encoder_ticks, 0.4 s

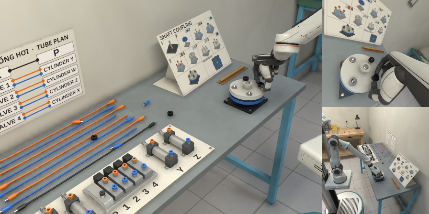R joints -11 0 136 -67 26 80, 535 31 77, 0 0 -100, 92 -40 0, 15, tips 23 40 155, 27 89 155, 9 63 99, -14 59 88, -31 57 79. Torso joints 516. Base. Camera -410 1036 880, 73 -39 -56, -50 -87 -4
1928,2050,3600,1285,2347,2962,15,23,40,155,27,89,155,9,63,99,-14,59,88,-31,57,79,516,0,0,2048

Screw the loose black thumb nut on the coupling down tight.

1928,2050,3600,1285,2347,2962,4,9,49,154,40,81,155,9,63,99,-14,59,87,-31,57,79,516,0,0,2048
